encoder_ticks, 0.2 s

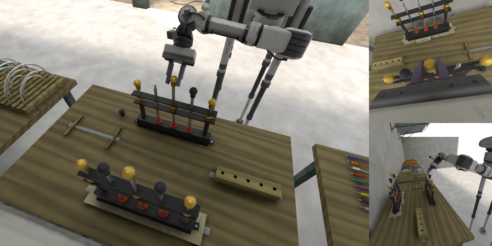R joints -17 109 82 108 115 93 -91, 751 -291 1133, 72 1 -69, 1 -100 0, 30. Torso joints 662. Base. Camera 1246 -110 1556, -61 -15 -78, -31 95 5
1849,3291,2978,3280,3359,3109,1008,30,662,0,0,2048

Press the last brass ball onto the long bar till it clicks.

1852,3292,2980,3274,3355,3112,1007,51,662,0,0,2048
